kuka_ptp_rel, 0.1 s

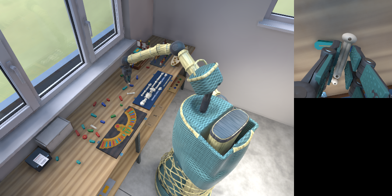R joints 117 7 39 71 -43 -61 47, 899 0 80, 1 1 -100, -13 -99 -1, 19. Torso joints 523. Base. Camera -313 748 1348, 52 -43 -73, -63 -78 1

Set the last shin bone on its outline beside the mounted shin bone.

PTP_REL {A1 0.45, A2 1.45, A3 0.15, A4 1.80, A5 -1.07, A6 0.49, A7 -3.70}
GRIP(13.1)
